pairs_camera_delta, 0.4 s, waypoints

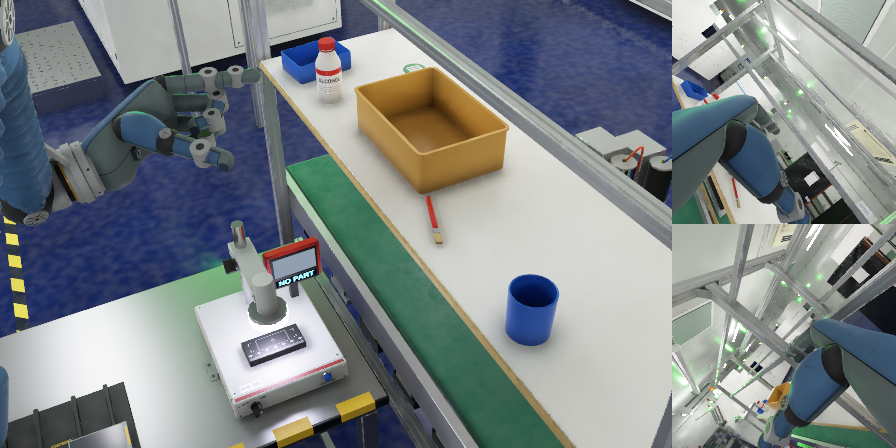R 279 166 535, -55 -46 70, 81 -49 31, 154, tips 26 -17 196, 37 167 199, 7 168 200, -22 168 194. L -147 -157 1049, 98 3 -17, -13 75 -65, 111, tips 27 18 196, 27 -168 197, 10 -71 127, -18 -64 111. Camera 885, -6 -77 -63

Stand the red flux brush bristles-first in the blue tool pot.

R: position x=+0 y=+0 z=+0 rotation rx=+0.1 ry=+0.0 rz=+0.0 | L: position x=+6 y=+1 z=+5 rotation rx=+1.4 ry=-0.2 rz=+1.2 grip=-15 thumb thumb_x=+0 thumb_y=-12 thumb_z=+2 index index_x=+0 index_y=+11 index_z=+3 middle middle_x=+1 middle_y=+1 middle_z=-8 ring ring_x=+0 ring_y=+0 ring_z=-4
